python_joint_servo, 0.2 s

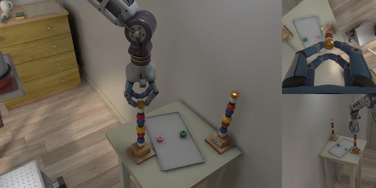R joints 47 41 89 0 51 159, 613 -454 266, -1 1 -100, -90 45 1, 21, tips 18 -18 146, 18 19 146, -18 5 142, -18 -5 141. Torso joints 552. Camera 297 -957 761, 42 66 -62, 84 -54 0
arm.servo_j([0.822, 0.717, 1.546, -0.002, 0.893, 2.783])
arm.gripper.move(0.021)
arm.move_thumb(0.018, -0.018, 0.146)
arm.move_index(0.018, 0.019, 0.146)
arm.move_middle(-0.018, 0.005, 0.142)
arm.move_ring(-0.018, -0.005, 0.141)
torso.move(0.552)

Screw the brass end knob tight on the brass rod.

arm.servo_j([0.821, 0.717, 1.545, -0.001, 0.885, 2.932])
arm.move_thumb(0.019, -0.018, 0.145)
arm.move_index(0.018, 0.020, 0.146)
arm.move_middle(-0.018, 0.005, 0.141)
arm.move_ring(-0.018, -0.005, 0.140)
